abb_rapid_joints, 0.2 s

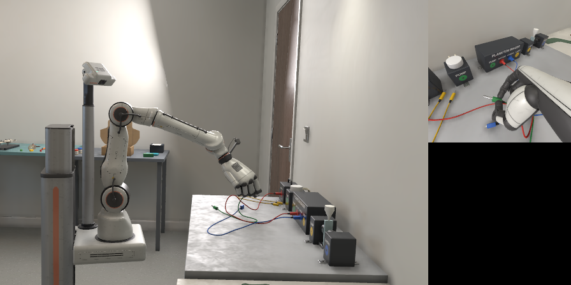R joints 6 -3 114 -35 40 77, 643 -80 73, 38 30 -88, 41 -90 -14, 0, tips 25 51 155, 27 80 157, 9 64 89, -15 61 79, -31 59 72. Torso joints 299. Base. Camera 13 -1872 507, 24 96 -11, 97 -24 3
MoveAbsJ [6.1,-3.0,114.5,-35.4,40.4,76.7], vmax, fine, tool0;
g_MoveTo 0.0;
Set_thumb [24.8,51.4,155.2];
Set_index [26.8,79.8,157.3];
Set_middle [9.1,63.7,88.6];
Set_ring [-14.7,61.0,79.3];
Set_little [-31.2,59.2,72.0];
Set_torso [299.3];
Set_base [0.0,0.0,0.0];

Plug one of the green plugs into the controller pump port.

MoveAbsJ [5.1,-0.1,112.1,-45.7,45.6,89.7], vmax, fine, tool0;
Set_thumb [25.6,63.0,149.9];
Set_index [28.4,68.6,151.1];
Set_ring [-15.1,61.5,78.9];
Set_little [-30.4,59.1,72.0];
